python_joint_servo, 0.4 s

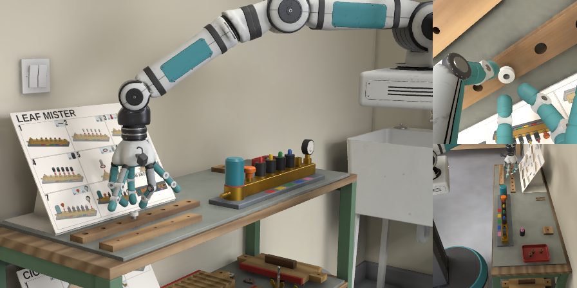R joints -35 79 46 0 55 46, 640 411 67, 0 0 -100, 98 -19 0, 31, tips 0 -23 147, 113 -37 129, 13 19 147, -14 19 147, -112 -37 129. Torso joints 859. Camera -163 1670 441, 42 -89 -16, -90 -43 1
arm.servo_j([-0.616, 1.375, 0.798, -0.001, 0.969, 0.806])
arm.gripper.move(0.031)
arm.move_thumb(0.000, -0.023, 0.147)
arm.move_index(0.113, -0.037, 0.129)
arm.move_middle(0.013, 0.019, 0.147)
arm.move_ring(-0.014, 0.019, 0.147)
arm.move_little(-0.112, -0.037, 0.129)
torso.move(0.859)

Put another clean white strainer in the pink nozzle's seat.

arm.servo_j([-0.613, 1.439, 0.735, -0.001, 0.966, 0.804])
arm.move_thumb(0.000, -0.024, 0.147)
arm.move_index(0.113, -0.037, 0.130)
arm.move_little(-0.112, -0.037, 0.130)
